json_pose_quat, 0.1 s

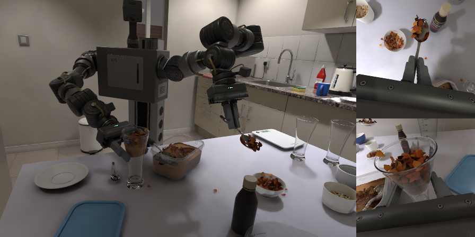R 604 339 112, 28 88 -37, 95 -30 0, 60. L 485 600 210, 30 35 -89, 61 -78 -11, 7. Camera 1111 634 404, -91 -30 -29, -33 94 6
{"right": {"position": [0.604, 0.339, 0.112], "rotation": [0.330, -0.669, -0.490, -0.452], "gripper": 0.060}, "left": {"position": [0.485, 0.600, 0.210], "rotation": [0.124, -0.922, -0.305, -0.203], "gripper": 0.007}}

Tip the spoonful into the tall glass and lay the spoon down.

{"right": {"gripper": 0.050}, "left": {"position": [0.501, 0.551, 0.235], "rotation": [0.104, -0.936, -0.260, -0.213], "gripper": 0.000}}
